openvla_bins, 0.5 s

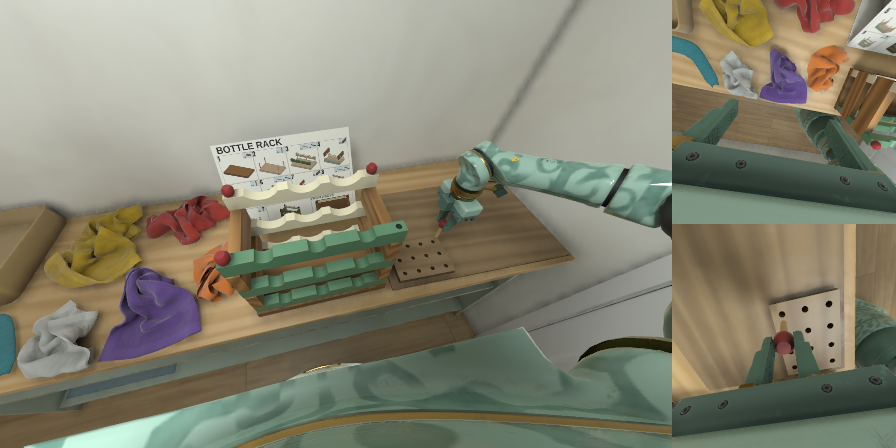R 313 -3 649, 0 61 80, 20 78 -59, 24. L -530 -85 286, 0 60 80, 98 -16 12, 110. Base. Camera 647, 0 -61 -80

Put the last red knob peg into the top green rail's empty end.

86 110 55 128 128 128 1 128 128 128 128 128 128 255 128 128 128
